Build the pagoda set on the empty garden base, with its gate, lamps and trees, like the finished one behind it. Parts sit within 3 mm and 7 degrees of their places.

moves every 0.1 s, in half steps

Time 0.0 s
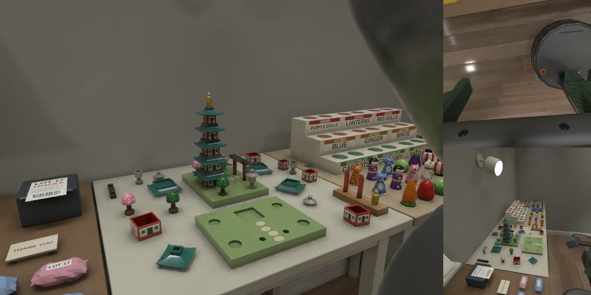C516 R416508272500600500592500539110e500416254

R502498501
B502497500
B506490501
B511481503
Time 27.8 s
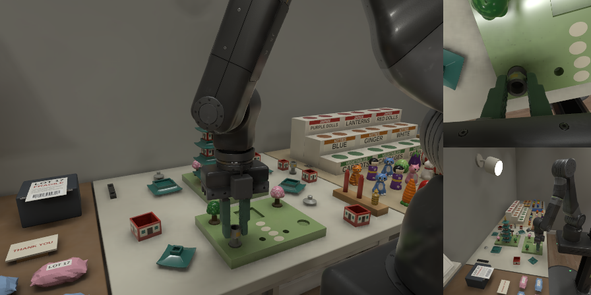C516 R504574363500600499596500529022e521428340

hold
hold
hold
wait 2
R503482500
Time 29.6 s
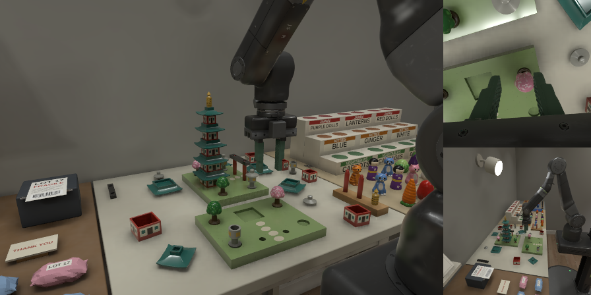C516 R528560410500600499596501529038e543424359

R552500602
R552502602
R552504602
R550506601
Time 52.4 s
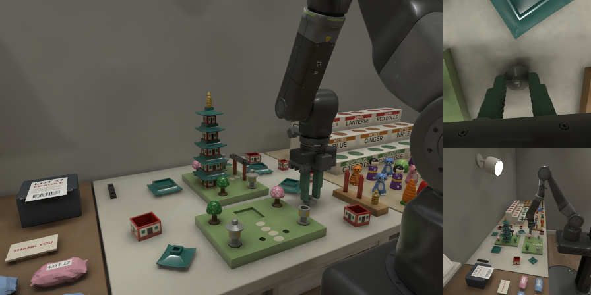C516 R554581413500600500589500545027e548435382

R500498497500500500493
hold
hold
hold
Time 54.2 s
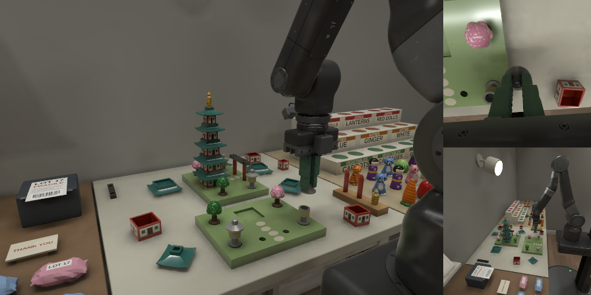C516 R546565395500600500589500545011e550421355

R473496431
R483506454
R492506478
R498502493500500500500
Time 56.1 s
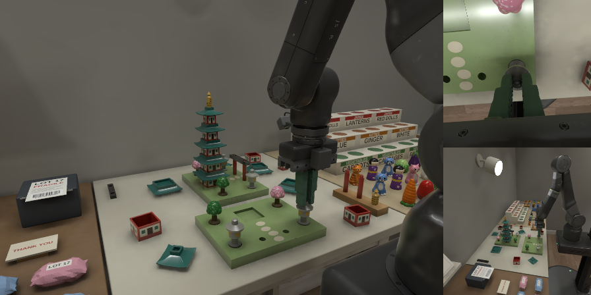C516 R541569382500600500589500545011e544422353

hold
hold
hold
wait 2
R500486500
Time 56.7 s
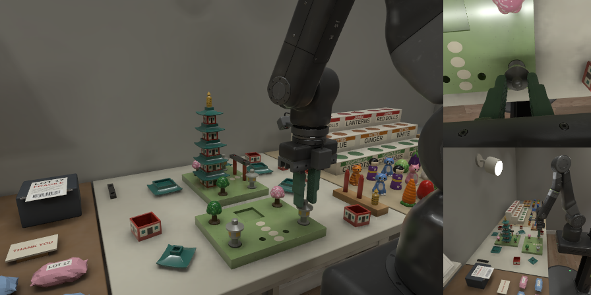C516 R541568382500600500589500545024e544422354

R503472502500500500503
R518466516
R537468534
R556474555
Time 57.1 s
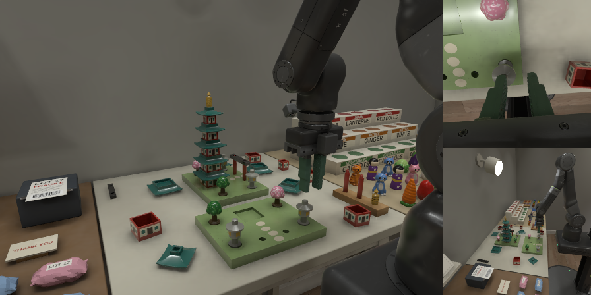C516 R546562387500600500589500545027e551419349

R568478569
R573482575500500500500
R575486577
R576488578
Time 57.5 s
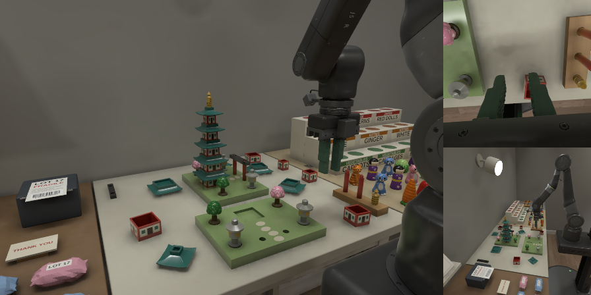C516 R560558401499600499589501545027e560419355

R576490578
R573494573
R565498566
R549504551
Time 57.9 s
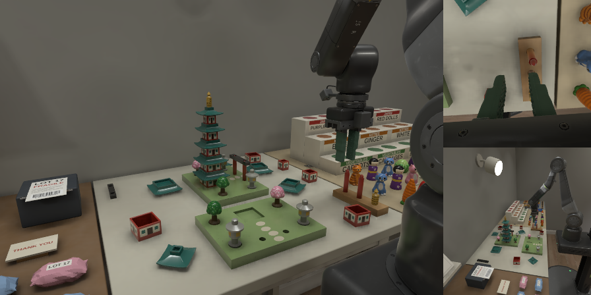C516 R576557418499600499589501545027e566422365

R532508533
R514506514
hold
R500500497
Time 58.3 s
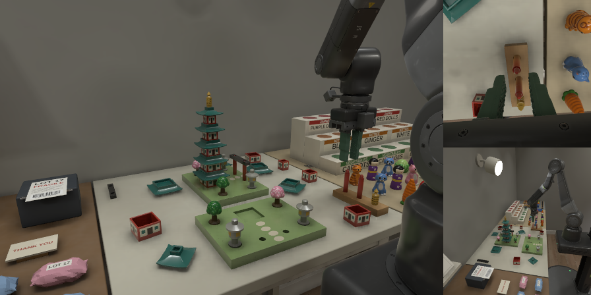C516 R579558421500600500589500545027e568424369

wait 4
R498498496
hold
hold
hold
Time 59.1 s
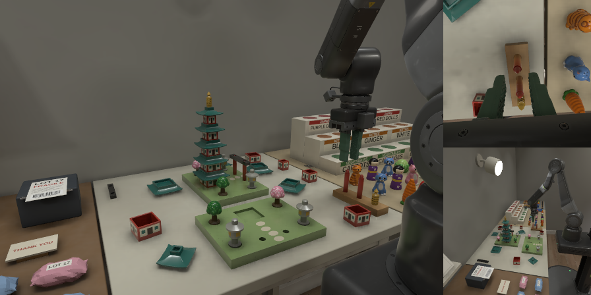C516 R579558421500600500589500545027e568424368

R500512500
R500528500
R501546498
R500556497
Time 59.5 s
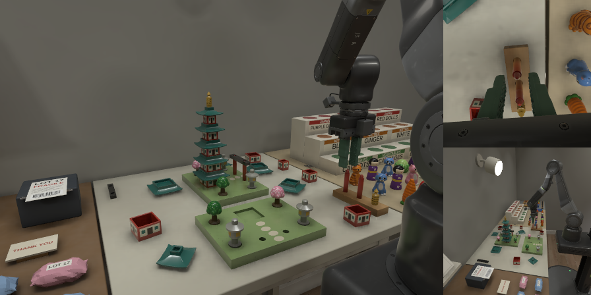C516 R579564421500600500589500545027e567427373

R498550499
R498534499
R500516497
hold
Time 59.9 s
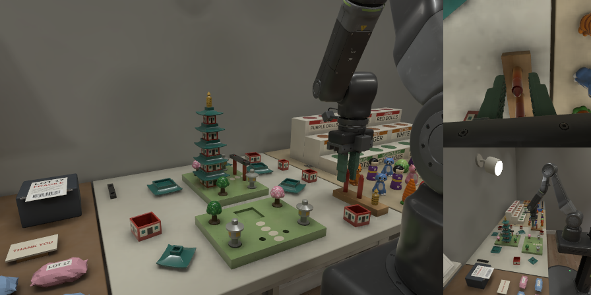C516 R579572421500600500589500545027e567431380

hold
R501500498500500500493
hold
hold
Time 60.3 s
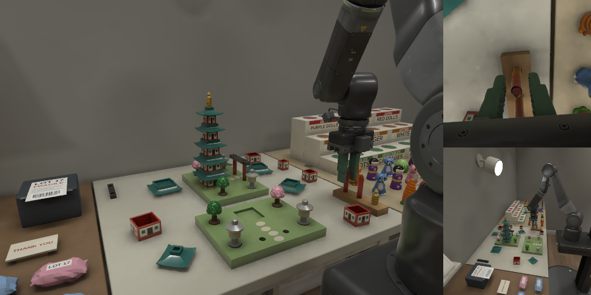C516 R579572421500600499589500545027e567431381

R498498499
hold
R500498497502500501493
R500498497
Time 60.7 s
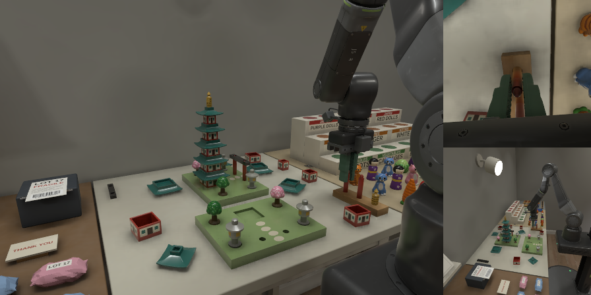C516 R579572421499600500589501545013e567431381

R500498497500500500495
hold
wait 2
R501500498500500500496
R501500498500500500504
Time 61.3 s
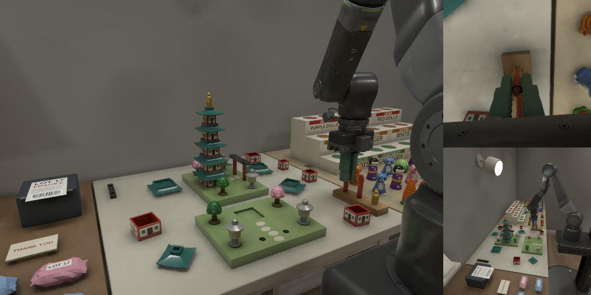C516 R579572421499600500589501545011e567431381

hold
hold
hold
R498498499
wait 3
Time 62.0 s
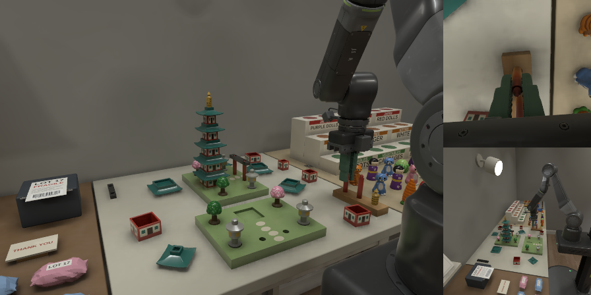C516 R579572421500600500589501545011e567431380

R500484497
R497470498
R488466493
R473470489
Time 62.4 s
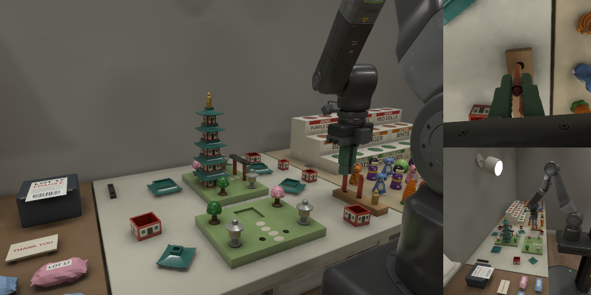C516 R577567420500600500589501545011e566428376

R447476476
R423484465
R412490454
R410492447
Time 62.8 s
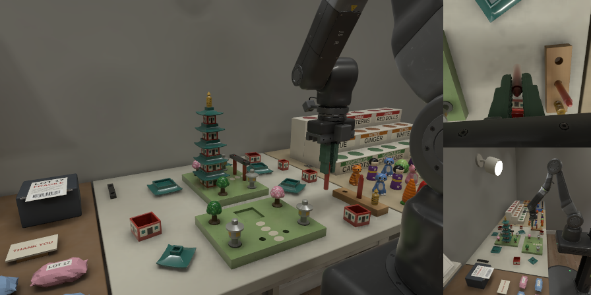C516 R564564414500600500589500545011e559425368

R412494441
R413496436
R415498433
R420498430
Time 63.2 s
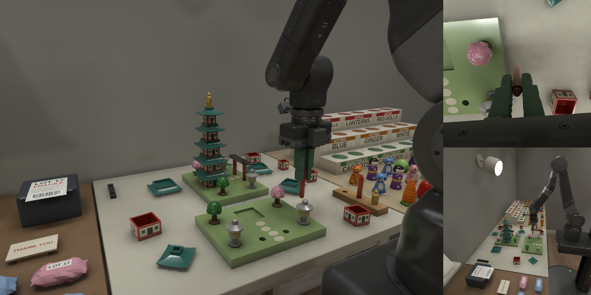C516 R545563401500600500589500545011e550422359

R424500425
R427500422502500501500
R430500417
R436502416
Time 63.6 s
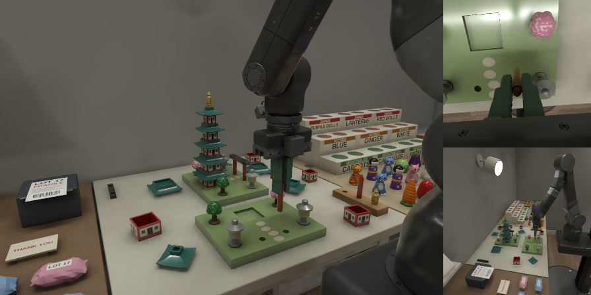C516 R527563382500600501589499545011e543420348

R443504417
R452508422
R467510438
R481512460
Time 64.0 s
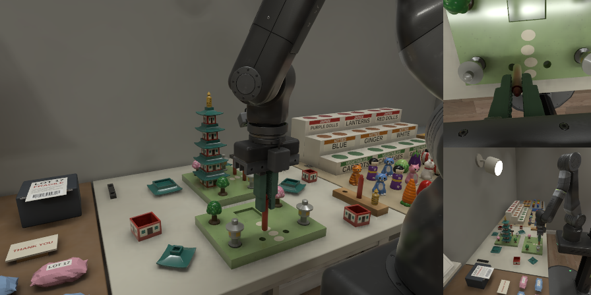C516 R519564369500600501589499546011e538420339

R492508481
hold
hold
hold
hold
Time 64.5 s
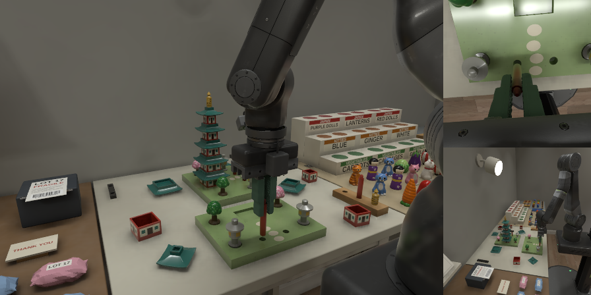C516 R518566366500600501589500545011e536421339

hold
hold
R502500501
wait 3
R502508501
R502516501
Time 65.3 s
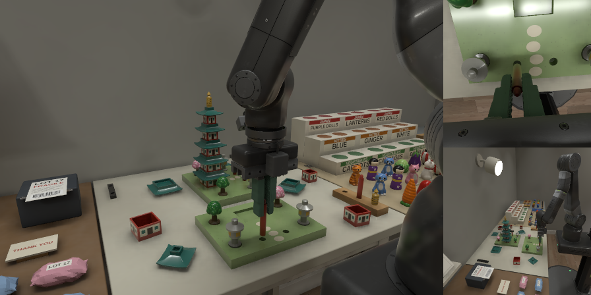C516 R518566367500600501589500545011e535421339

R502520501
R501520498
R501518498
R500516500
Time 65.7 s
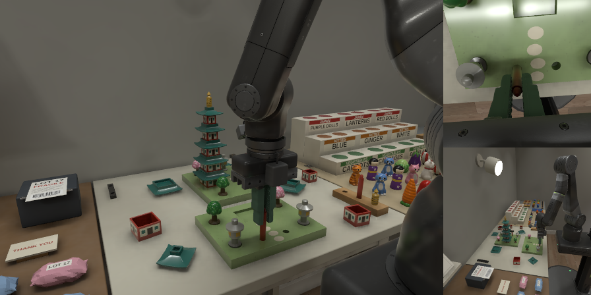C516 R518571367500600501589500545011e530424342

R502510501
R503504500499500502500
hold
hold
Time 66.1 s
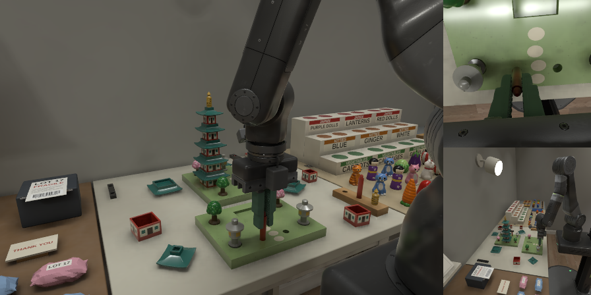C516 R518572367499600500589501546011e529425343

R500500500500500500513
hold
hold
hold
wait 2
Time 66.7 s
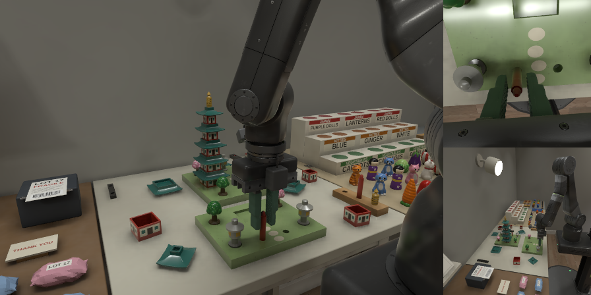C516 R518572367499600500589501546024e528425343

R503496500
R503482500
R503466500
R504456501
